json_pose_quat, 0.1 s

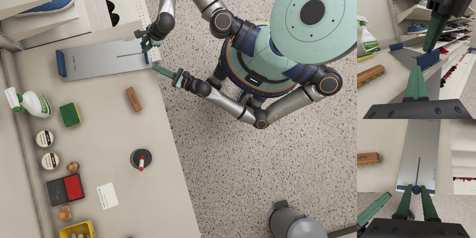R 259 -480 80, 28 -34 -90, -75 -67 2, 23. L 304 -399 41, 5 -99 -14, -100 -5 0, 0. Camera 560 -160 1289, -9 -3 -100, -49 87 1
{"right": {"position": [0.259, -0.480, 0.080], "rotation": [0.099, 0.890, -0.396, 0.202], "gripper": 0.023}, "left": {"position": [0.304, -0.399, 0.041], "rotation": [0.453, 0.545, -0.520, 0.477], "gripper": 0.000}}

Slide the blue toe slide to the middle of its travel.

{"right": {"position": [0.259, -0.478, 0.080], "rotation": [0.096, 0.891, -0.394, 0.203], "gripper": 0.000}, "left": {"position": [0.304, -0.398, 0.041]}}
